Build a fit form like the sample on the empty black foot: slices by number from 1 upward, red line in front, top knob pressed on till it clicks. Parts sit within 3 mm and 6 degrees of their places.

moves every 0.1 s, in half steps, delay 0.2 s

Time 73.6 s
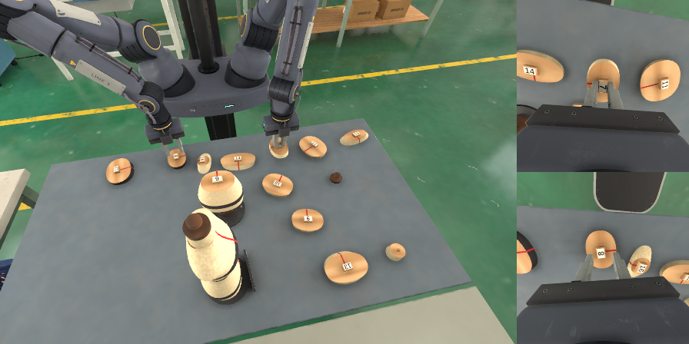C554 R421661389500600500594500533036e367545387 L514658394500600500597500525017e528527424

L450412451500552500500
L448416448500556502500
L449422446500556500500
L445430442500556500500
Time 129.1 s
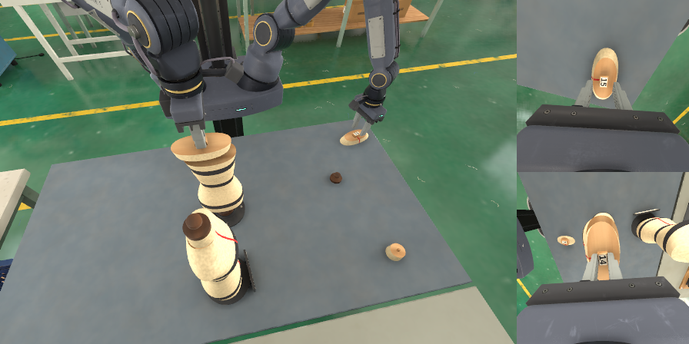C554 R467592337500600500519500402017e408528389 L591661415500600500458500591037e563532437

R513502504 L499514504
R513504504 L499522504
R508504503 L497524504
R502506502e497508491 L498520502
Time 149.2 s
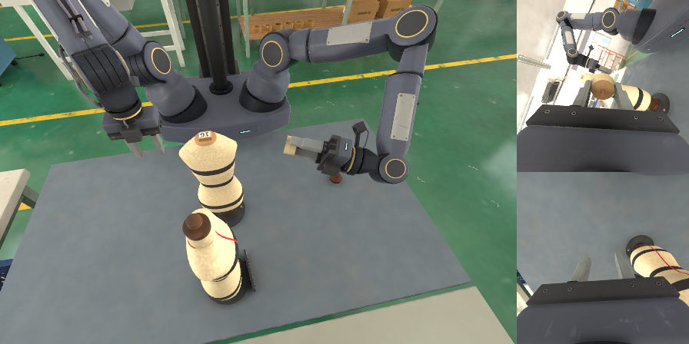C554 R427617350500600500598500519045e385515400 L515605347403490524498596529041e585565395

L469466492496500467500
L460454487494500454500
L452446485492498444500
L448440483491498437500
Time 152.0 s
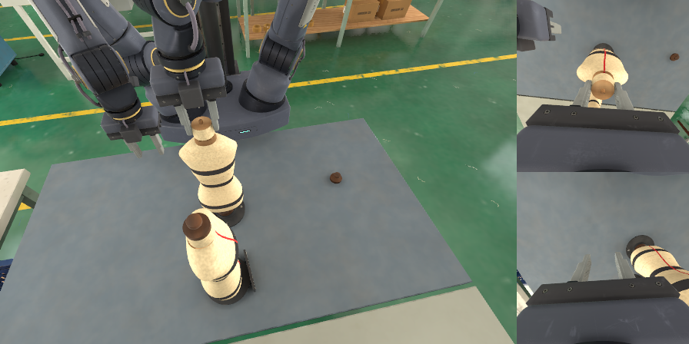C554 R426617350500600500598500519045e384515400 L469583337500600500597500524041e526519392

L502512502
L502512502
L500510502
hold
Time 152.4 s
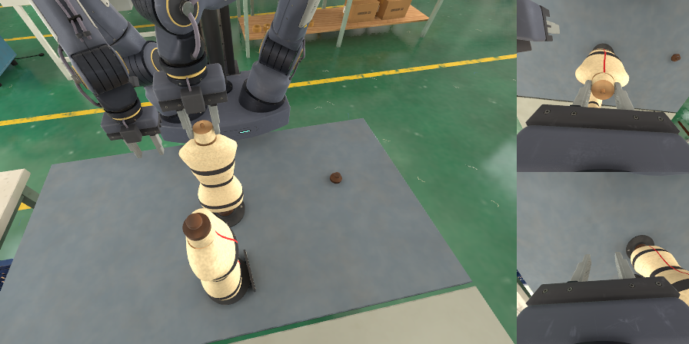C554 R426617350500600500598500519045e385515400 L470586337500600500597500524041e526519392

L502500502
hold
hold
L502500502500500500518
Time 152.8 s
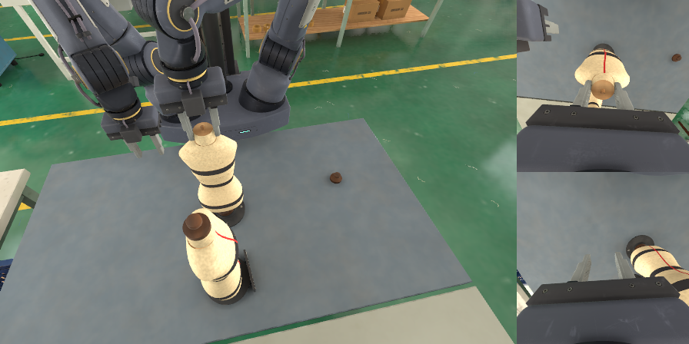C554 R426617350500600500598500519045e385515400 L470587337500600500597500524041e526519392

hold
hold
hold
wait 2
L500496502
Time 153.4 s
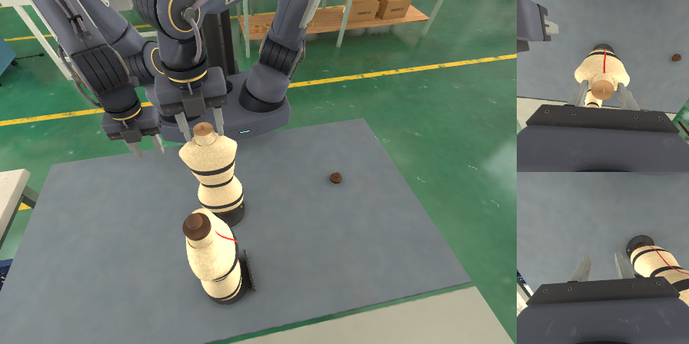C554 R426617350500600500598500519045e385515400 L470587337500600500597500524059e526519392

L500482502
L503466505e504500501
L515456509500502500500
L530458513500504500479
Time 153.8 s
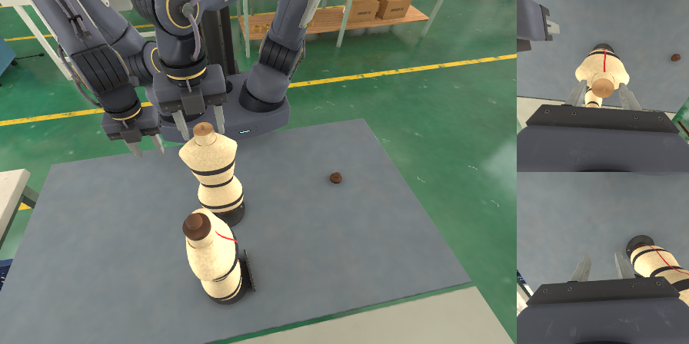C554 R426617350500600500598500519045e384515400 L469585337500600500597500524059e526519392

L561474525500506500500
L587496536500510500500
L605522539500512500500
L613542540500514500500
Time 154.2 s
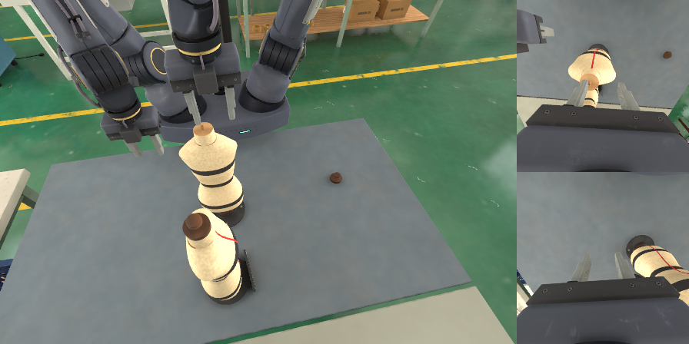C554 R426617350500600500598500519045e385515400 L476578340500600500598500521055e530517397

L609556539500514500500
L603566536500514498500
L600576534500514498500
L594584531500512500500
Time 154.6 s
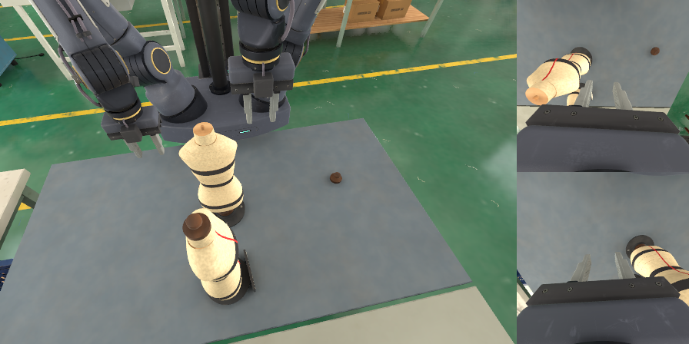C554 R427617350500600500598500519045e384515400 L501588349499600500599501510038e541515413

L590590528500512500500
L587592527500514498500
L583596527500514498500
L579600524500512500500
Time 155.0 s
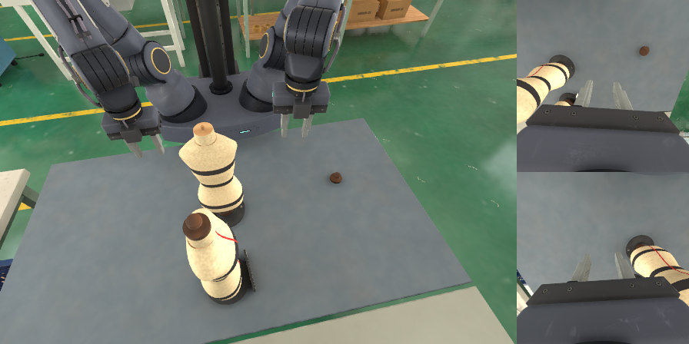C554 R427617350500600500598500519045e384515400 L521606354499600500600501501038e545514421

L577600524500512500500
L577602524500512500500
L575600521498512498500
L575600523498512498500
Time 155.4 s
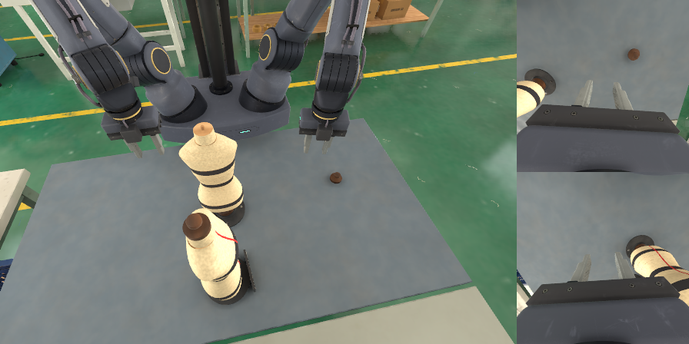C554 R427617350500600500598500519045e384515400 L538628359499600501600501491038e549517418

L573596523498512500500e550544458
L571590523500512500500
L562580519500510498500
L548562515498508498500
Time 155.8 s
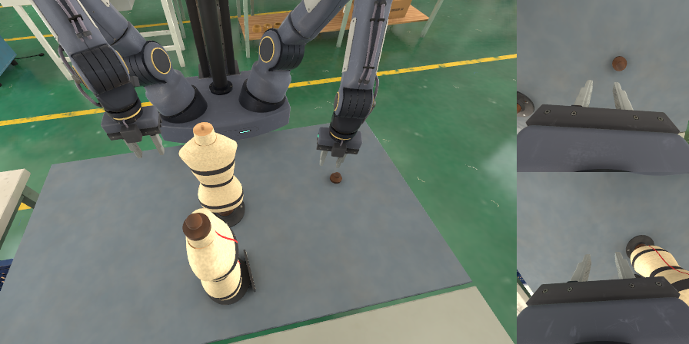C554 R427617350500600500598500519045e385515400 L553649364499600500598501482038e558524409

L530540511
L519524509500502500500
L508510503500502500500
hold
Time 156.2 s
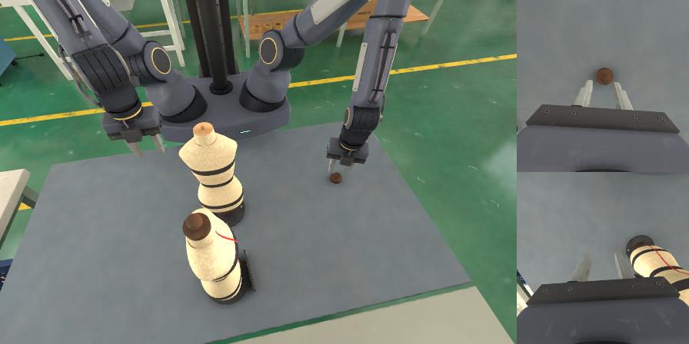C554 R427617350500600500598500519045e385515400 L563661367500600500597500477038e566532403

hold
L500498502
L500500502
L498506502
L498514500
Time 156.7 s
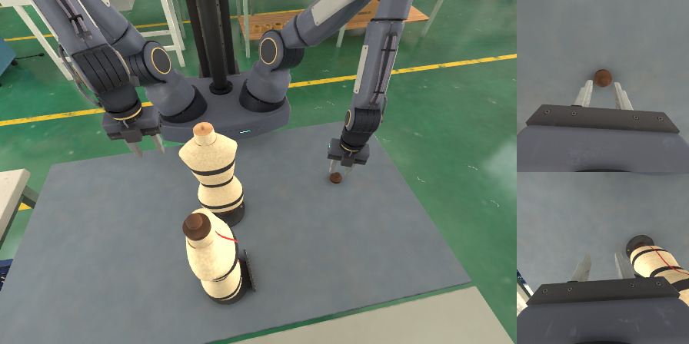C554 R427617350500600500598500519045e384515400 L563662367500600500597500477038e567533402

L498524500
L498528502
L500522502
L500514502500500500462
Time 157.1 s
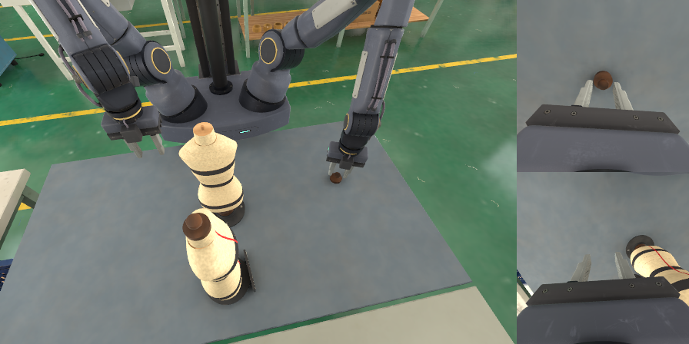C554 R427617350500600500598500519045e384515400 L563666367500600500597500477038e567535399

hold
hold
hold
hold
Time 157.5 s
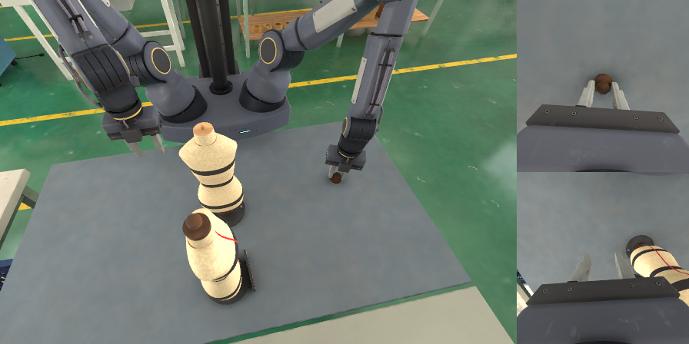C554 R427617350500600500598500519045e385515400 L563669367500600500597501477023e568538396

L500500500
R496498501 L500496500
R482498499 L500482500
R466500496 L496462501
R446500493 L478436496
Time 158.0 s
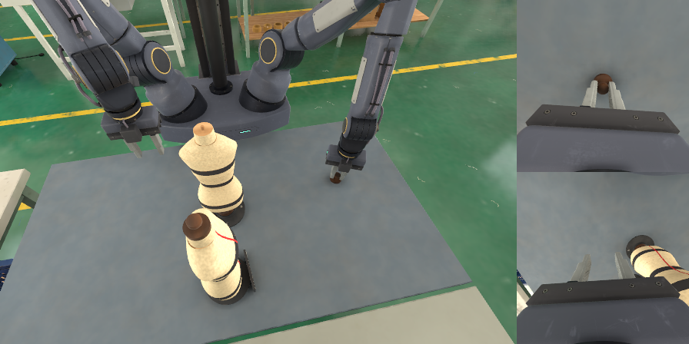C554 R426617350500600500598500519045e385514400 L563668367500600500597501477020e568538397

R435498491 L459414489
R443498492 L440398481
R462500495 L427390477500500500500
R482500499 L417388473
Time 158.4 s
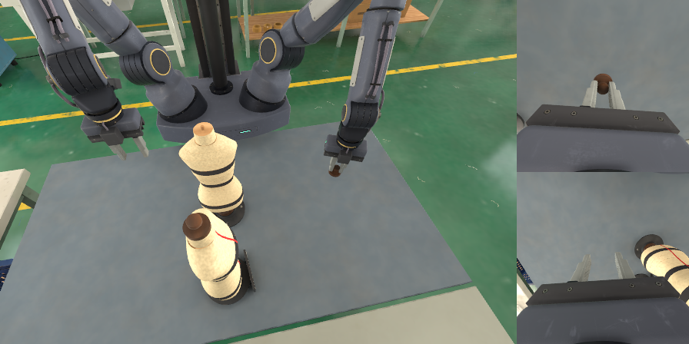C554 R415617348500600500598500519045e385514405 L558654365500600500597500477020e563530404

L415390473500500500500
L415392473
L415396473
L414396471
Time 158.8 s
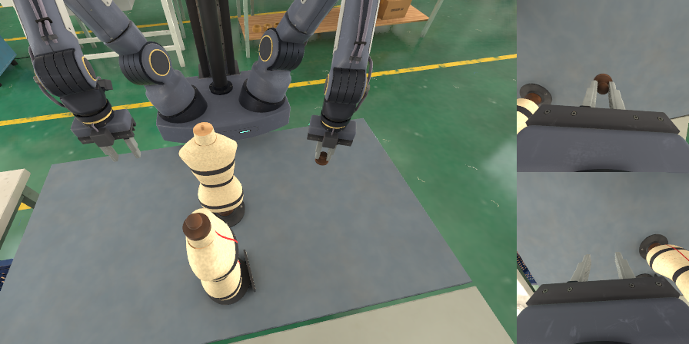C554 R412617348500600500598500519045e385513406 L541630359501600500597499477020e553519414

L411396472
L410396472
L410400472
L406400469
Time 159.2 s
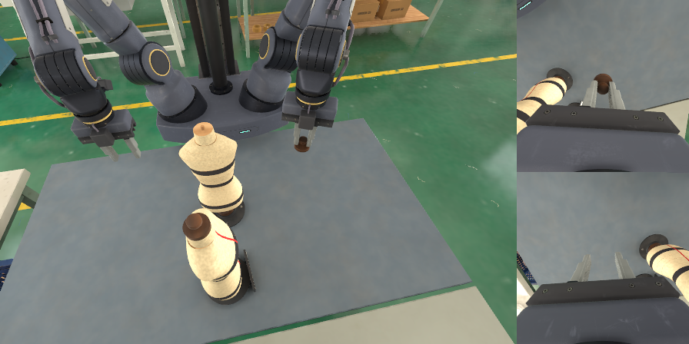C554 R412617348500600500598500519045e385513406 L523608353500600500597499477020e547515419

L404404469
L398408468e480508440
L394418467
L391432464
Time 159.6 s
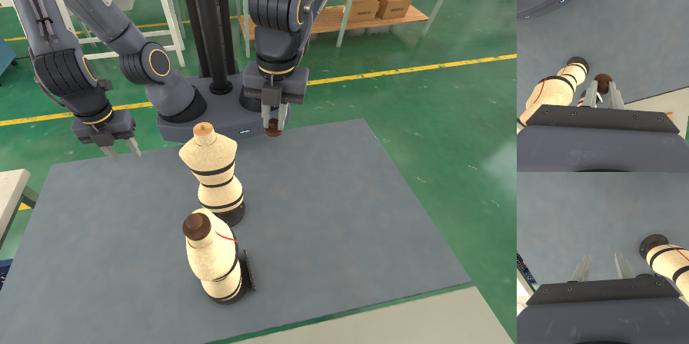C554 R412617348500600500598500519045e385513406 L503588346500600500597500476020e543515414

L389448464
L398472468
L413490473
L441500479
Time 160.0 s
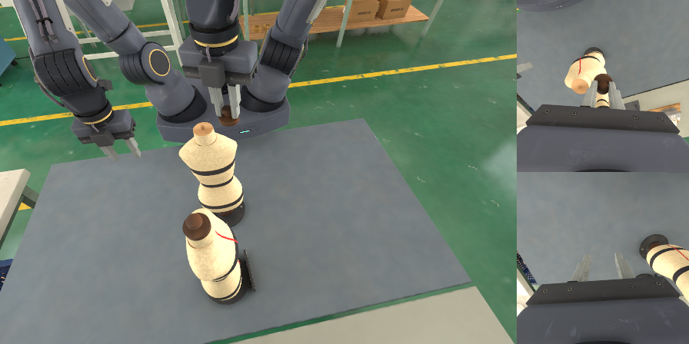C554 R412617348500600500598500519045e385513406 L480574339500600500597500476020e535517399

L464502487
L485502495
hold
hold
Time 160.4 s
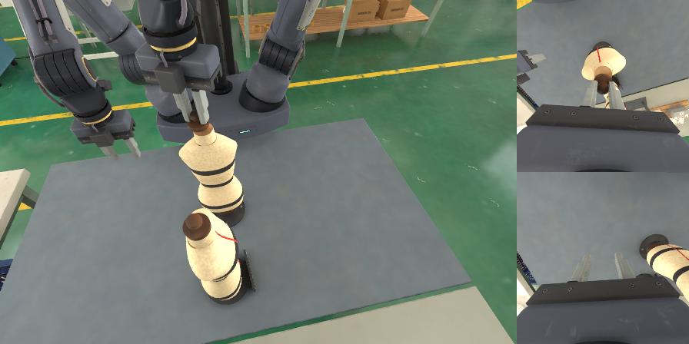C554 R412617348500600500598500519045e385513406 L468574335500600500597500477020e525520389

L504498503500502500500
hold
R502498502
R504498501
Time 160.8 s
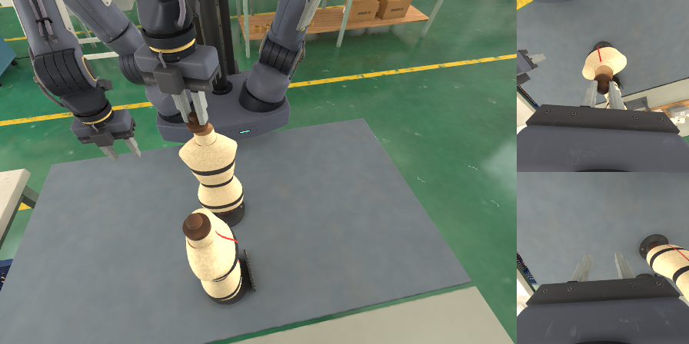C554 R412617348500600500598500519045e385513406 L468574335500600500597500476020e525520389

hold
hold
hold
L502500511
L505502517
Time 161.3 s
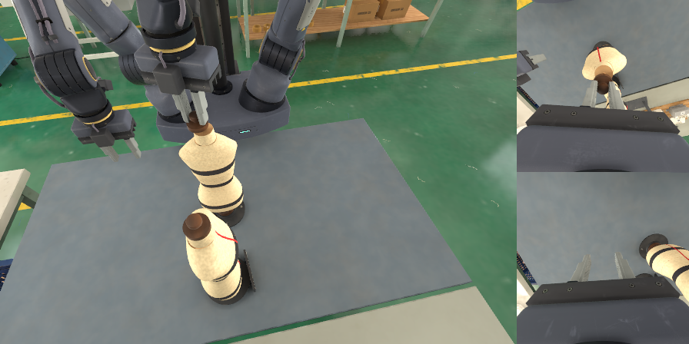C554 R412617347500600500598500519045e385513406 L469574335500600500597500476020e525520389

L507504517
L506506513
R502498502 L503508507
L502508502
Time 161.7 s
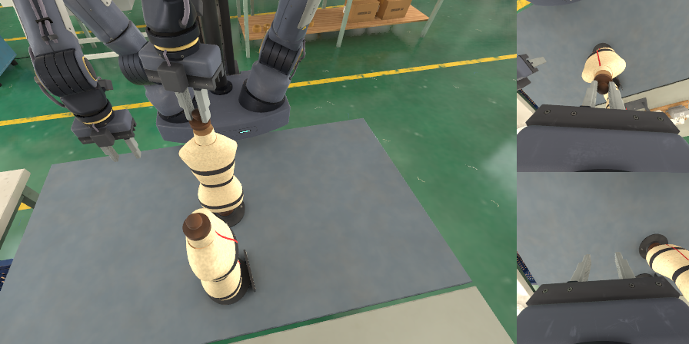C554 R412617347500600500598500519045e385513406 L469575337500600500597500476020e526520391

L502510502
L502512502
L500512502
L500508502
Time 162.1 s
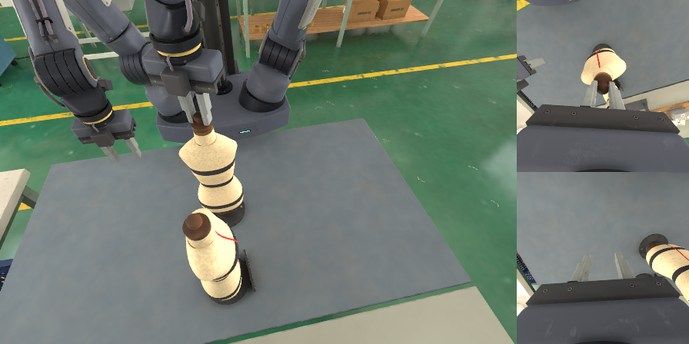C554 R412617347500600500598500519045e385513406 L470578337500600500597500476020e527520391

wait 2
L502506502
L502510502
L502514502
L502518502
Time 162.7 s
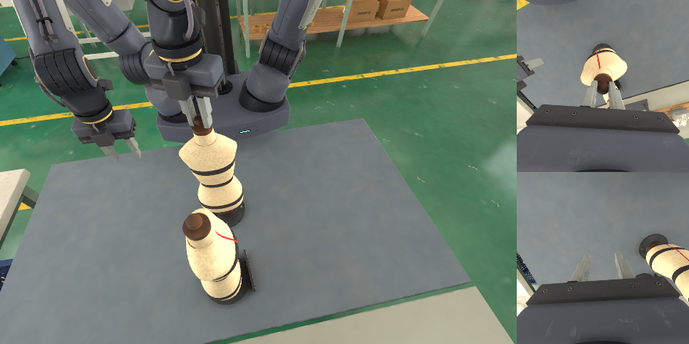C554 R412617347500600500598500519045e385513406 L469579337500600500597500476020e527520391

L502520502
L502522502
hold
L504522501
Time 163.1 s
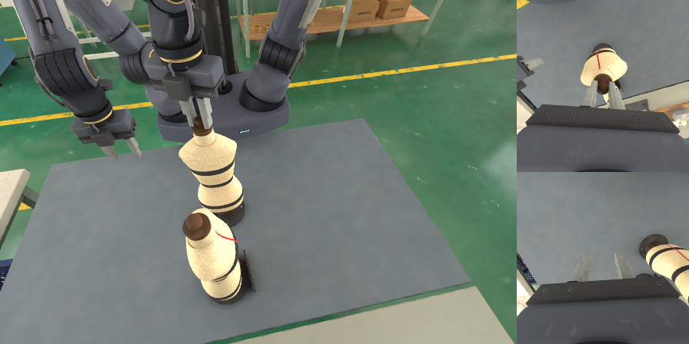C554 R412617348500600500598500519045e385513406 L469579337500600500597500476020e527520391

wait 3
L502516502
L502508502
L502504502
L502500502500500500518
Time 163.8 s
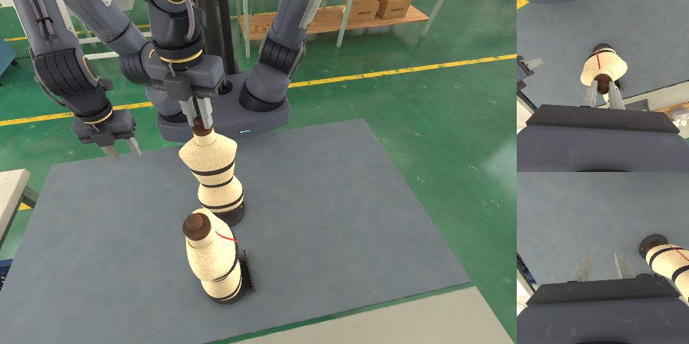C554 R412617348500600500598500519045e385513406 L469579337500600500597500476020e527520391

L502500502
hold
hold
hold
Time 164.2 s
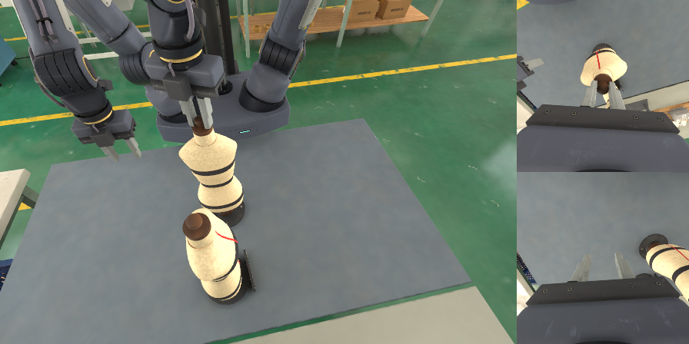C554 R412617347500600500598500519045e385513406 L469579337500600500597500476029e527520391

hold
L502496502
L502484502
L501470504
L506460509
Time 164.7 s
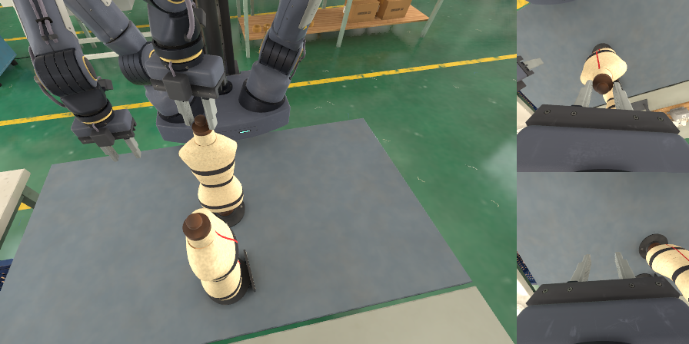C554 R412617347500600500598500519045e385513406 L470579337500600500597500476038e527520391

L519460520500500500512
L546468541
L570478563
L587488580
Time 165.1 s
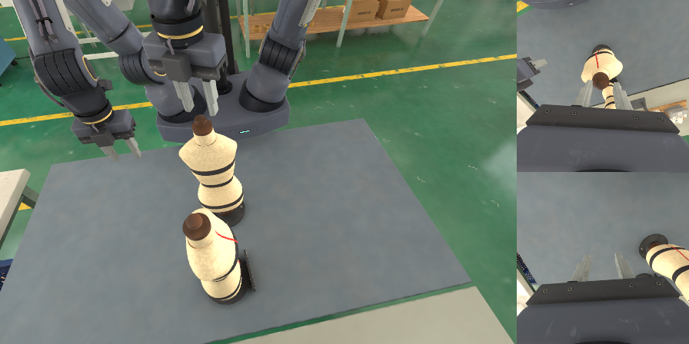C554 R412617347500600500598500519045e385513406 L472571340500600500597500476038e527518393

L591498583
L581504573
L563506558
L542506540
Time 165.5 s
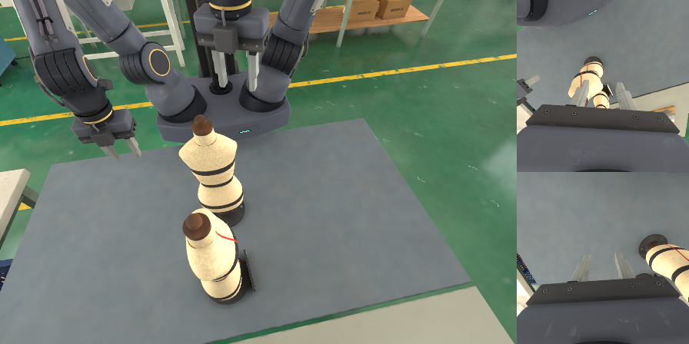C554 R412617348500600500598500519045e385513406 L490570355500600499597500476050e539513413

L526504525
L514502513
hold
hold
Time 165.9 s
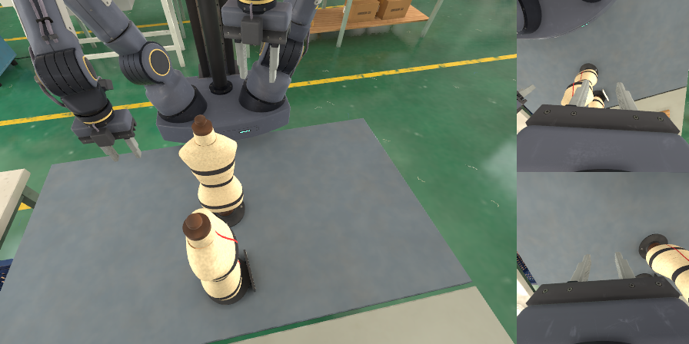C554 R412617347500600500598500519045e385513406 L498571363500600500597500476050e542512427

hold
hold
hold
L503500505
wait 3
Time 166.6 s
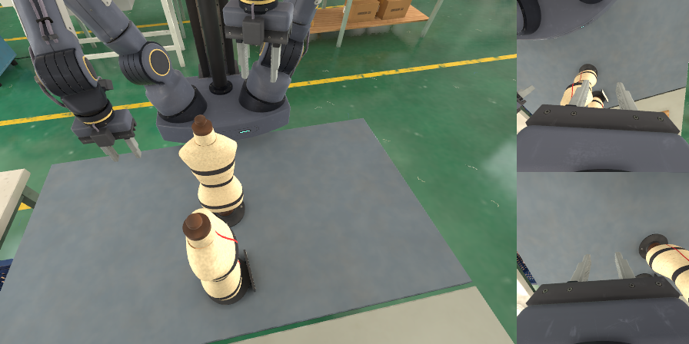C554 R412617347500600500598500519045e385513406 L498571363500600500597500476050e542512428

hold
hold
hold
hold
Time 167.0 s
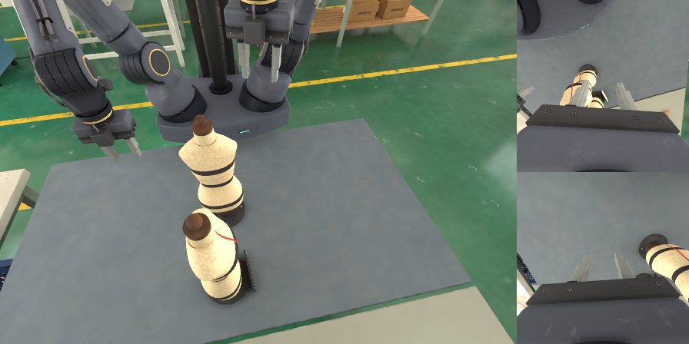C554 R412617347500600500598500519045e385513406 L498571363500600500597500476050e542512428

hold
hold
hold
hold
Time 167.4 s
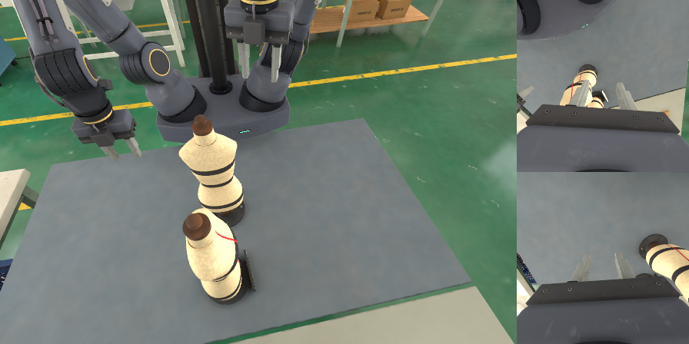C554 R412617347500600500598500519045e385513406 L498571363500600500597500476050e542512428

done
